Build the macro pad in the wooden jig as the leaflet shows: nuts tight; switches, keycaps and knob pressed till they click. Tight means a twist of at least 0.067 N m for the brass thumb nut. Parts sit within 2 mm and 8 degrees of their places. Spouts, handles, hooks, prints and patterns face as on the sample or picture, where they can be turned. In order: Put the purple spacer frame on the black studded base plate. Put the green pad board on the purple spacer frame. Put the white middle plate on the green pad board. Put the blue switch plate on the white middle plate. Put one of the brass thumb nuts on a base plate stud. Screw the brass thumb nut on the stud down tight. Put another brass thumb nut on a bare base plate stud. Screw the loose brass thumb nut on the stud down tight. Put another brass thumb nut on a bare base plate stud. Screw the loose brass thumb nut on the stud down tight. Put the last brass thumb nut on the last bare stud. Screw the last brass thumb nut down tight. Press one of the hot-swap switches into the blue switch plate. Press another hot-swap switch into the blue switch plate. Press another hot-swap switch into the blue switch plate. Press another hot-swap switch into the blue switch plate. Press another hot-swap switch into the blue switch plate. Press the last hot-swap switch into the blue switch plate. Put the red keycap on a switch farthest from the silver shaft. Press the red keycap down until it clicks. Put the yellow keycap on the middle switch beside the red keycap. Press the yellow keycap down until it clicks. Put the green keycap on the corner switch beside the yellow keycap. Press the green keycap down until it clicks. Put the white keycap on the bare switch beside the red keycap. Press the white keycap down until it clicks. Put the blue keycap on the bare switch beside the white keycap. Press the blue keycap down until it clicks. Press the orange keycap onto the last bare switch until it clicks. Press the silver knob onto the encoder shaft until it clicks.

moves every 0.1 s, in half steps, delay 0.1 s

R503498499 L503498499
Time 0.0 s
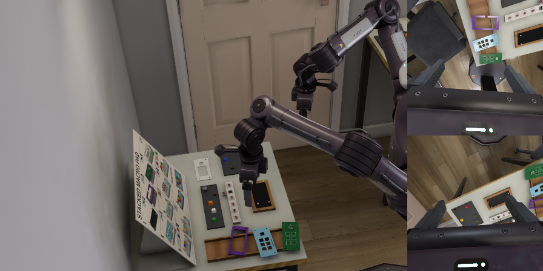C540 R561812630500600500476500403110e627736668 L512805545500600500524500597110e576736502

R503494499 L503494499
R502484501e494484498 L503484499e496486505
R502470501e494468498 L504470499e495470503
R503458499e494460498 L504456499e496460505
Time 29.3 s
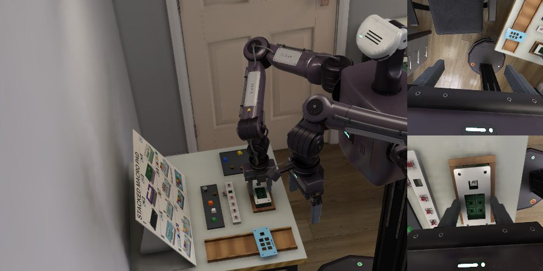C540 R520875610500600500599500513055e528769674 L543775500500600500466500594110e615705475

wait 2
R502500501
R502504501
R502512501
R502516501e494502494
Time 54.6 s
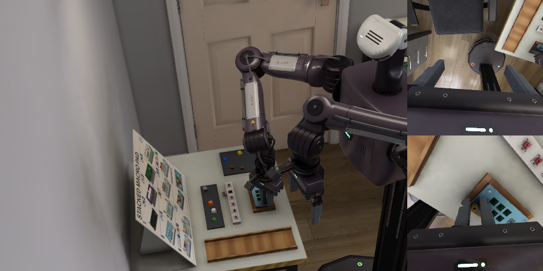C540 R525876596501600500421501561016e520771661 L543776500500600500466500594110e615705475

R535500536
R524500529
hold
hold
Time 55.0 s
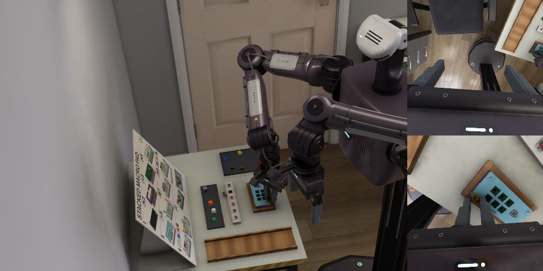C540 R529876601500600499421500561016e522771666 L543775500500600500466500594110e615705475

hold
hold
R504498501
R501498503
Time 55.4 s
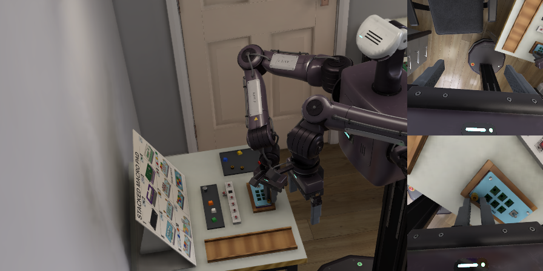C540 R529876601500600500421500561016e522771666 L543776500500600500466500594110e615705475

R496498505
R487498494
R475500473
R474500464
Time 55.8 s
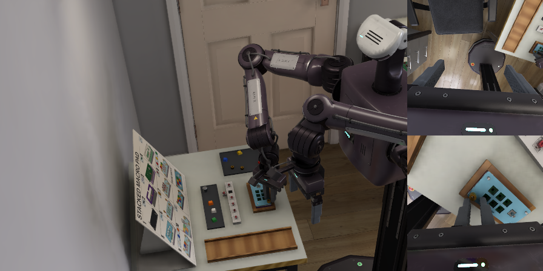C540 R528876601500600500421501561017e522771666 L543775500500600500466500594110e615705475

R489498475
R510498501
R530498531
R528498536
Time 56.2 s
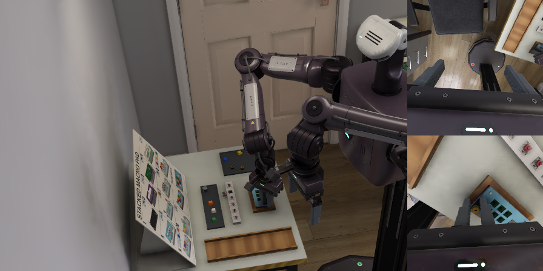C540 R525876596500600500421500561016e520771661 L543776500500600500466500594110e615705475

R510500522
R489500496
R472500470e479496466
R472498462
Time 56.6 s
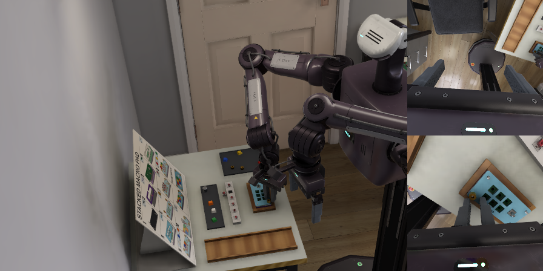C540 R528876601500600500421501561017e522771666 L543775501500600500466500594110e615705475

R488498477
R510498503
R530498531
R528498536
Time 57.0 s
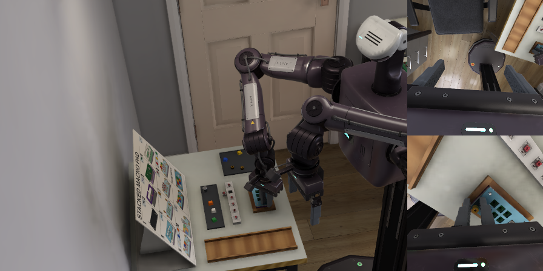C540 R525876596500600500421500561016e520771661 L543776500500600500466500594110e615705475

R512500523
R490500497
R472500470
R472498462
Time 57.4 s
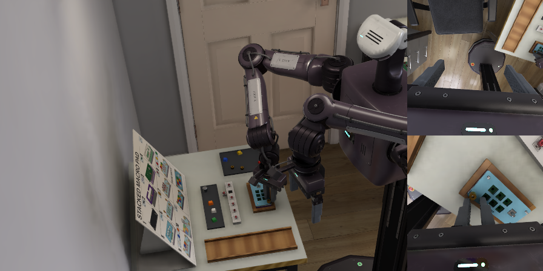C540 R528876601500600500421501561017e522771666 L543775501500600500466500594110e615705475

R488500477
R511500504
R530498531
R528498536
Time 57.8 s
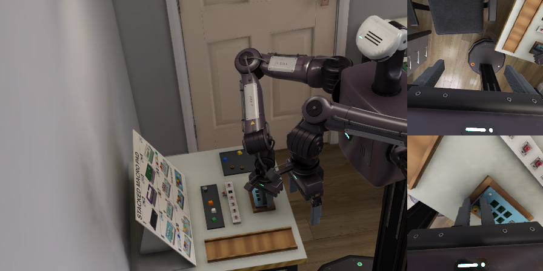C540 R525876596500600500421500561016e520771662 L543776500500600500466500594110e615705475

R510498522
R490500497
R472500470
R472498462e476494457
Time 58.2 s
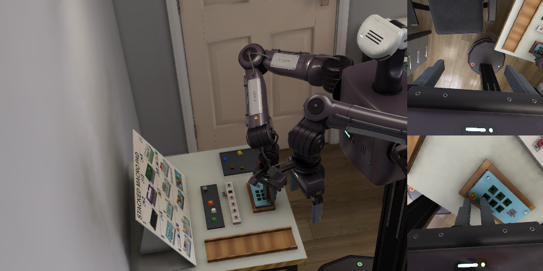C540 R528876601500600500421501561017e522771666 L543775501500600500466500594110e615705475

R488498477e486496472
R510498503
R530498531
R528498536
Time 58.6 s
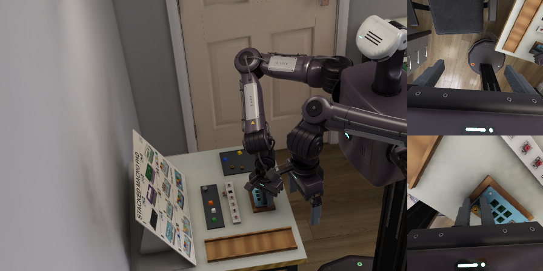C540 R525876596500600500421500561016e520771661 L543776500500600500466500594110e615705475

R510500522
R490500497
R474500471
R472500464
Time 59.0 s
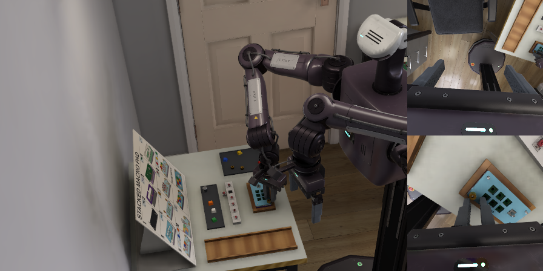C540 R528876601500600499421501561017e522771666 L543775501500600500466500594110e615705475

R488498477
R505498497
R517498514
R517500518500500500491
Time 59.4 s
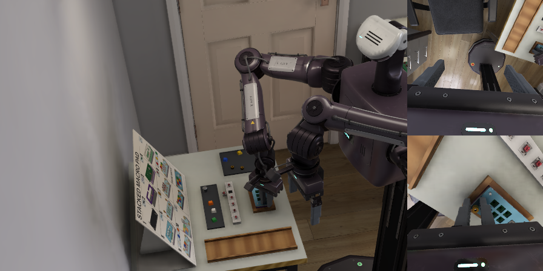C540 R525876596500600500421500561016e520771661 L543776500500600500466500594110e615705475

R510500509
hold
hold
hold
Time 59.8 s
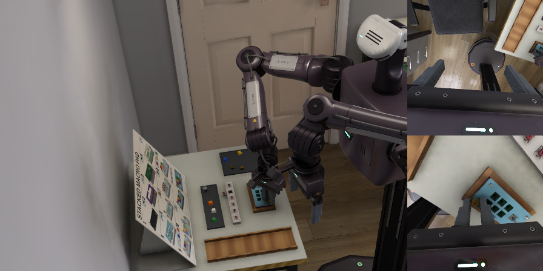C540 R527876599500600500421500561016e521771663 L543775500500600500466500594110e615705475

hold
R502498501499524502500
R502498501499564502495
R502498501500590500500e502506501
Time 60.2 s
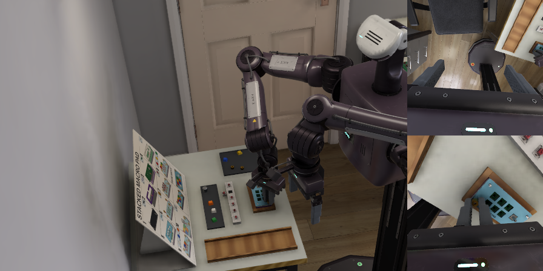C540 R527876598500600500425500567012e521772663 L543775500500600500466500594110e615705475

R500498500500596500500
R500498500500598500500
R502498501502598501500
R502500501502586501500
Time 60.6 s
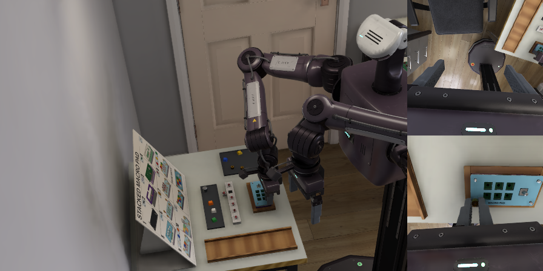C540 R527876598500600499487501599012e522774665 L543775500500600500466500594110e615705475

R502500501500566500500
R502498501500540500500e498498499
R502498501500516500500
R502498501500504500504
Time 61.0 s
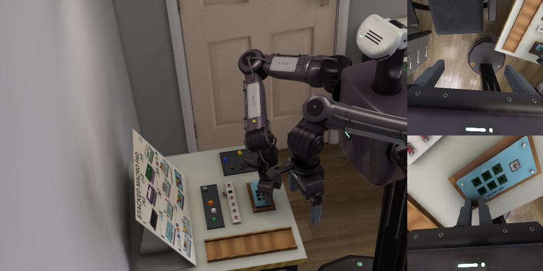C540 R527876598500600500537500593011e523775665 L543776500500600500466500594110e615705475

hold
hold
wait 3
R502498501500520500500
R502498501500536500500
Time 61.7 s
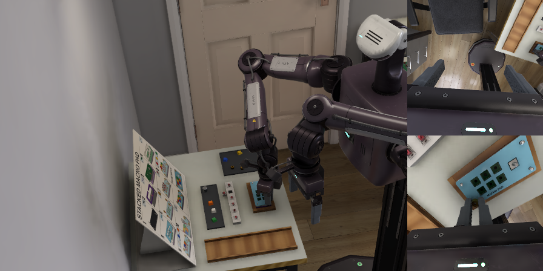C540 R527876598500600500540500592011e522775665 L543775500500600500466500594110e615705475

R502498501500526500500
R502498501500510500500
hold
hold
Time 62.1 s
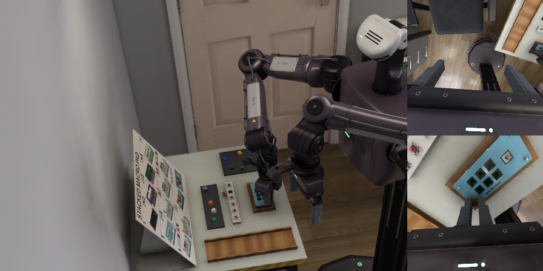C540 R527876598500600500553500585011e523776665 L543775500500600500466500594110e615705475

R502500501500550500500
R502500501500594500500
R502498501500584500500
R502498501500556500500e499500497
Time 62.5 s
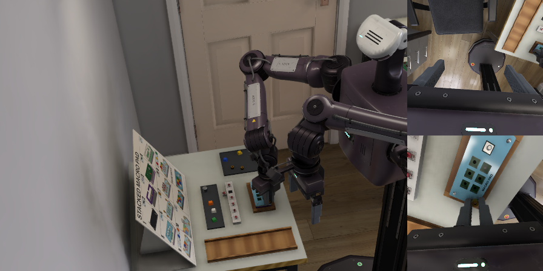C540 R527876598500600500584500555012e524777666 L543775500500600500466500594110e615705475

R502498501500528500500
hold
R502498501500502500500
hold
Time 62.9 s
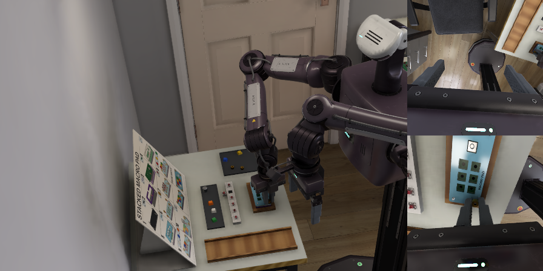C540 R527876598500600500592500538012e524777666 L543775500500600500466500594110e615705475

R502498501502504501500
R502498501502520501500
R503500499500532500500
R502500501500524500500
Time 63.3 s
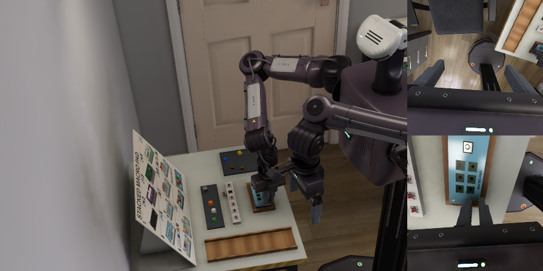C540 R527876598500600500596500528012e523778666 L543775500500600500466500594110e615705475

R502498501
hold
hold
R502498501500500500510
R502498501500500500506
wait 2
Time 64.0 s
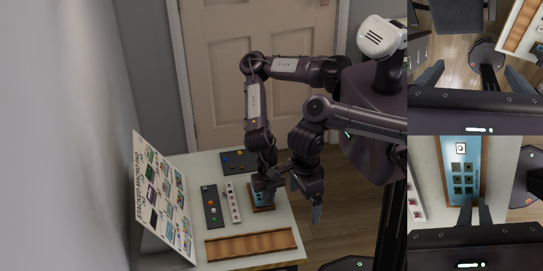C540 R527876598500600500598500521011e524778666 L543775500500600500466500594110e615705475

hold
hold
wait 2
R502482501
R498462508499496502507
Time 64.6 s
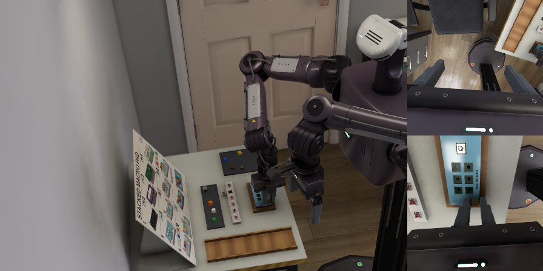C540 R527876599500600500598500521017e524778666 L543775500500600500466500594110e615705475

R487454536499482502500
R474458567500466500500
R462474593501454498500
R455490609500446500500
